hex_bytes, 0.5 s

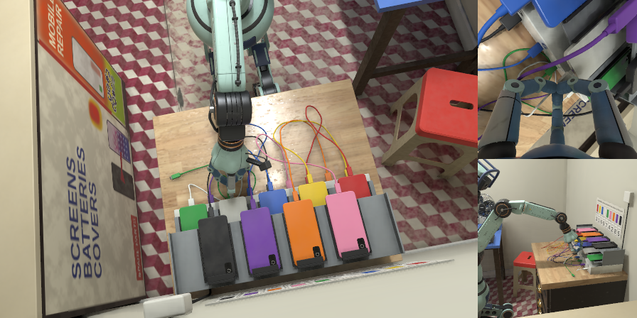R -97 971 213, -11 88 -46, -79 -36 -50, 0, tips 0 -9 133, 6 3 131, -7 4 134. Base. Camera 1054, -7 96 28, 100 7 0

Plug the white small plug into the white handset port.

81C81880C800800800FF380080080081A80D80D7F380B803800800800
